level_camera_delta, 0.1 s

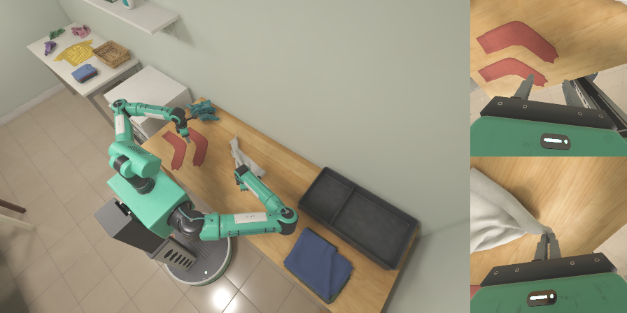R -50 1305 585, 1 100 -1, 7 -1 -100, 6. L -402 1123 870, 0 100 -1, 32 -1 -95, 61. Base. Camera 1415, -7 84 53, 100 8 0

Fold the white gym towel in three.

R490501514500500500502 L500501501 B498485500
